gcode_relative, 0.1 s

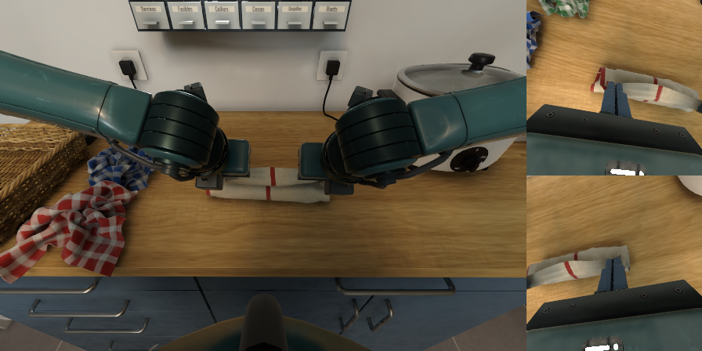R 424 -110 984, 64 -3 -77, -5 -100 0, 2. L 432 73 984, 63 -3 -78, -5 -100 0, 2. Base. Head 0 42. Camera 113 0 1259, 74 0 -67, 0 -100 0

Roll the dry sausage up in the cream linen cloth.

T1 G91 G1 X-3.1 Y-0.3 Z-7.2 A0.0 B-1.4 C0.0 S0.0
T2 G91 G1 X-3.6 Y0.1 Z-6.6 A0.0 B-1.3 C0.0 S0.0
